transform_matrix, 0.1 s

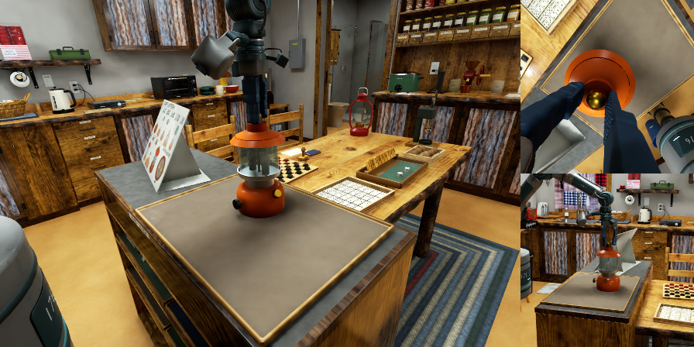R 647 71 266, 0 1 -100, -86 -52 -1, 36. Camera 251 -470 388, 56 74 -37, 79 -61 -5
matrix: 0.517 -0.856 0.004 0.647 -0.856 -0.517 0.008 0.071 -0.005 -0.008 -1.000 0.266; gripper: 0.036

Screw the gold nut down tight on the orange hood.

matrix: 0.854 -0.521 -0.008 0.653 -0.521 -0.854 0.004 0.067 -0.009 0.001 -1.000 0.266
